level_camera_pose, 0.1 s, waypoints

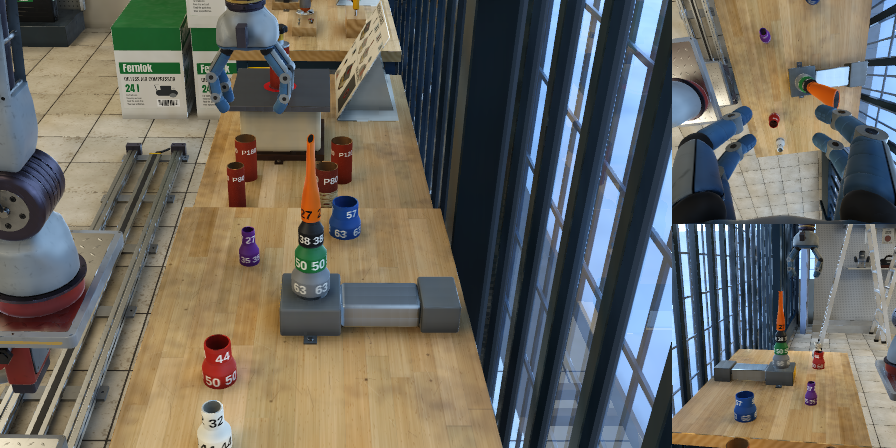R -125 464 1182, 3 100 3, 100 -3 -9, 70, tips 19 -43 147, 18 43 146, -18 43 147, -18 -43 147. Camera 896, 1 50 86, 100 -1 0
R469616545503600503600497491070t500500500i500500500m500500500r500500500

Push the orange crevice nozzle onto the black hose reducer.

done
